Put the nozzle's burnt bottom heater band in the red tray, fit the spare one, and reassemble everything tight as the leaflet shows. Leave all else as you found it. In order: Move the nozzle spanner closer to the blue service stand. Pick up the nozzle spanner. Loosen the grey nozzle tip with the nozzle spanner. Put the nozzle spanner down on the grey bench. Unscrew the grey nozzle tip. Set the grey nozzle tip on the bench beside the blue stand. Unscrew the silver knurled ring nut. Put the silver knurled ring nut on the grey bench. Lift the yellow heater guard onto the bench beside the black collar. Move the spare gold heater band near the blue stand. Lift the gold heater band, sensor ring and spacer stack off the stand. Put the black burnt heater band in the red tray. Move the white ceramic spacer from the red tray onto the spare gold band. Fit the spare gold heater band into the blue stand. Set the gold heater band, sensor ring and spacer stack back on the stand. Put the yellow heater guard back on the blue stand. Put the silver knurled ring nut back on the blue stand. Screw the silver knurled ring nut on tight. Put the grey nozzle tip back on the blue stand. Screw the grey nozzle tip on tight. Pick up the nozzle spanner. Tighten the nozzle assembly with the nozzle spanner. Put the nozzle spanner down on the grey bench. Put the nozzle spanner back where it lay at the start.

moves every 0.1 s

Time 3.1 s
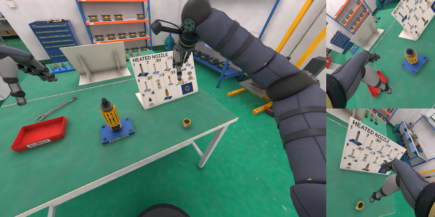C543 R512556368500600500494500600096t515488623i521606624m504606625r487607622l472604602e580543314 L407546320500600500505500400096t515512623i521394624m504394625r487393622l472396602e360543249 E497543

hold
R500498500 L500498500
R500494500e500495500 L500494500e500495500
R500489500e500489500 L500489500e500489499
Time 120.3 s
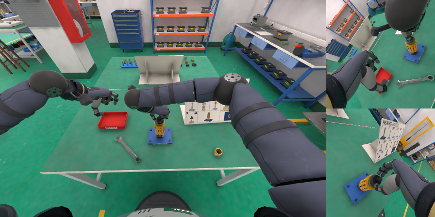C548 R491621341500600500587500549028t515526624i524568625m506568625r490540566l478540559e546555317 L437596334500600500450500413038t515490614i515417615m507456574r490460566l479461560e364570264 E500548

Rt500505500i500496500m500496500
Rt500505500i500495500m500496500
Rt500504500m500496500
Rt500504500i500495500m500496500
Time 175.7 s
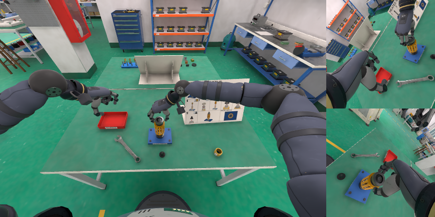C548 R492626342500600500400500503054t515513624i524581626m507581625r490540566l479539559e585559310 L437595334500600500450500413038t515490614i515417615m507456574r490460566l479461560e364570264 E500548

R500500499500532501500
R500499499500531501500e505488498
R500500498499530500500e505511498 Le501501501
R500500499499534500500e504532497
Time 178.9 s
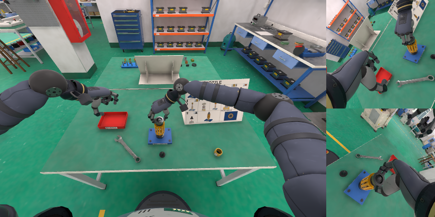C548 R492626342500600500404500473040t515520624i524575626m506574625r490541556l478541551e581569311 L437595334500600500450500413038t515490614i515417615m507456574r490460566l479461560e365570264 E500548

R500501499500450500500t501524494i498487497m500489497
R500500499500457500500t502527493i498486497m500487496
R500499499500476500500t503530491i498485496m499486495
R500497500t504532490i498484496m499485495
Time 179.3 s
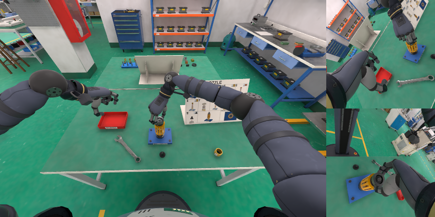C548 R492626341499600499434498425040t514519624i524574625m506574625r490543556l478542551e566571314 L437596334500600500451500413038t515490614i515417615m507456574r490460566l479461560e365570264 E500548

R501496500501499499500
R501496499t503531491i499485497m500487496
Rt502523495i499489498m501490498
Rt502526493i499487497m501489497
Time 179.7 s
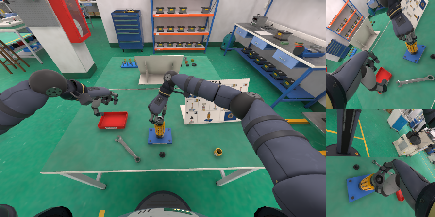C548 R492625341500600500435500424040t515519624i524574625m506574625r490543556l478542551e566571314 L437595334500600500450500413038t515490614i515417615m507456574r490460566l479461560e365570264 E500548

Rt503529492i498485497m500487496
Rt502523495i499488498m500490497
Rt503527493i498486497m499488496
R500502500t503531491i498484496m500486495
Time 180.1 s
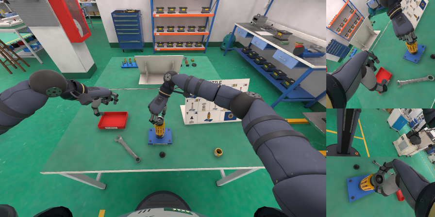C548 R492625341500600500434500425040t514519624i524574625m506574625r490543556l478542551e566571314 L437595334500600500450500413038t515490614i515417615m507456574r490460566l479461560e365570264 E500548

R500504500t502519496i499491498m500492498
Rt500503500i500498500m500499500
R501501499t500499500i500501500m500502500
Rt500498500i500503500m500503500
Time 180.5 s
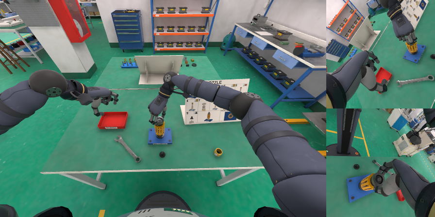C548 R492626341500600500434500424043t514517625i524575626m506575625r490543556l478542551e565571314 L437595334500600500450500413038t515490614i515417615m507456574r490460566l479461560e365570264 E500548

Rt500497500i500504500m500504500
Rt500494500i500506500m500506500r500499501l500499501
R500500500t501495500i500504500m500503500r500499502l501497503
Rt501498500i500502500r500498506l500499504
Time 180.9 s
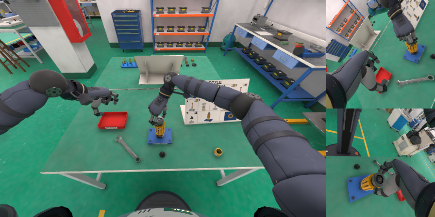C548 R492626341500600500434500425054t514512625i524581625m506581625r490542557l478540552e566571314 L437595334500600500451500413038t515490614i515417615m507456574r490460566l479461560e365570264 E500548

R500500500500508500500r500499504l500499503
R500500500500528500500l501500506e528498495
R501500500500545500500r500498503
R502499500500551500500r500498503
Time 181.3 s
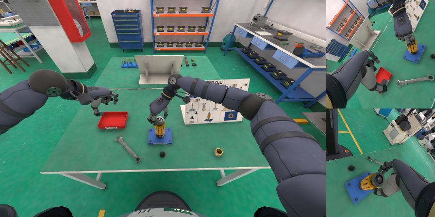C548 R492626342501600500412501452054t515512625i524581625m506581625r490540562l479539558e576570312 L437595334500600500451500413038t515490614i515417615m507456574r490460566l479461560e365570264 E500548

R501499499500549501500r500499503e537489489
R499499499501544501500
R499499500501539501500r500501502
R499499499500537501500e514496494
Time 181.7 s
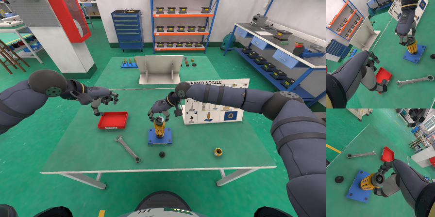C548 R492626342500600500401500516054t515512625i524581625m506581625r490540565l479539559e587565309 L437595334500600500450500413038t515490614i515417615m507456574r490460566l479461560e365570265 E500548

R500500499500537500500e508512494
R500500500500538500500
R501500501500541500500
R500499501500544500500
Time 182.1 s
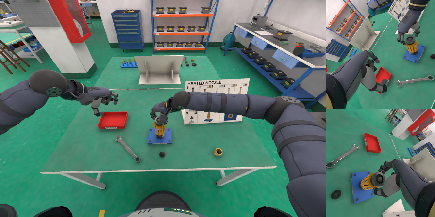C548 R492626341500600500425500566054t515512625i524581625m506581625r490540566l479539559e588570307 L437595334500600500450500413038t515490614i515417615m507456574r490460566l479461560e364570265 E500548

R499500500501548500500
R498500500501551500500e467514510
R499500500500553500500
R500500501500553499500
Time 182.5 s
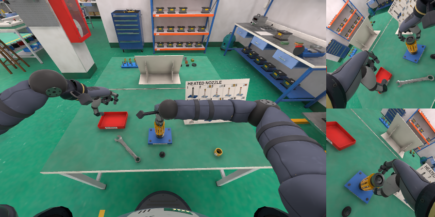C548 R492626342499600500488500599054t515512625i524581625m506581625r490540566l479539559e576576310 L437595334500600500451500413038t515490614i515417615m507456574r490460566l479461560e365570265 E500548

R500501500500553499500e449513507
R500501499499553499500e449494510
R500500499499554499500e451479511
R500499500499554498500e453472509
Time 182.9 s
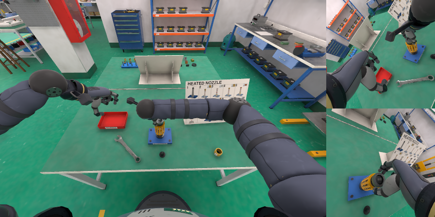C548 R492626342498600501562500579054t515512625i524581625m506581625r490540566l479539559e557575314 L437595334500600500451500413038t515490614i515417615m507456574r490460566l479461560e365570265 E500548

R500499499499545498500e461472506
R500499499500525499500
R501499500500508499500
hold
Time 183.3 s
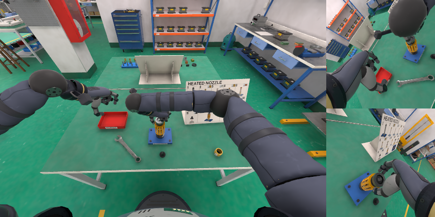C548 R492626342500600501588499547054t515512625i524581625m506581625r490540566l479539559e547569316 L437595334500600500450500413038t515490614i515417615m507456574r490460566l479461560e365570265 E500548

Rt500507500i500493500m500493500
Rt500505500i500494500m500495500
Rt500511498m500495499r500500499l500500499
Rt501521496i499492499m500492498r500500497l500500497
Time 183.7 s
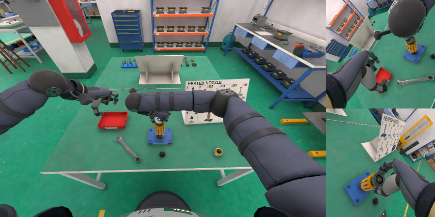C548 R492626342501600501588499547044t515517624i524576626m506576625r490540566l479539559e547569316 L437595334500600500450500413038t515490614i515417615m507456574r490460566l479461560e365570265 E500548

Rt502530492i499486497m500487496
Rr500500497l501500497
R501500500500492500500t503531491i498484496m499484495r500500497l501501498e504490502
R501500500500472500500l501501498
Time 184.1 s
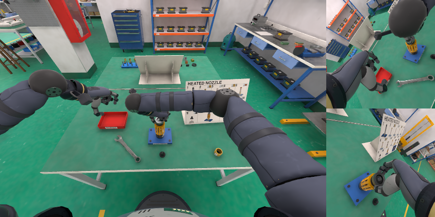C548 R491626341501600501586499551040t515520624i524574625m506574625r490540562l479540555e547567316 L437595334500600500451500413038t515490614i515417615m507456574r490460566l479461560e365570265 E500548

R501500500500454500500r500500497l500500498e532480503
R501499500499447500500l500500498
R501500500499446500500m500485496r500501497l500500498e542479499
R501500500500446501500 Le500501501
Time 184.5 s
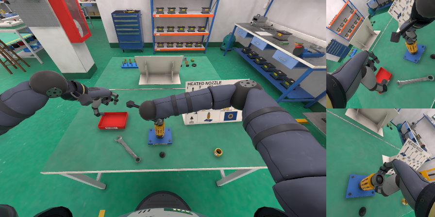C548 R491626342501600500531500595040t515519624i523574625m505573625r491540558l479540553e562559317 L437595334500600500450500413038t515490614i515417615m507456574r490460566l479461560e365570265 E500548

R501499500500446501500m500486496l500501498
R501500500500446501500r499501499
R501499500500455501500e533490489
R501498500500475501500
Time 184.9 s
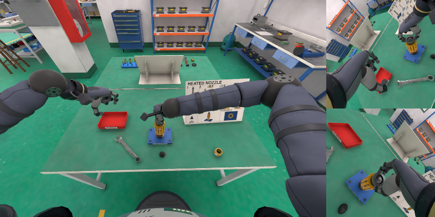C548 R491626341500600500458500591040t516520624i523575625m506574625r490541557l479541551e579553313 L437595334500600500450500413038t515490614i515417615m507456574r490460566l479461560e364570264 E500548

R500497501t501531491m500485495r500501499l500501500
R500496500
R500496500
R500497500500500500500
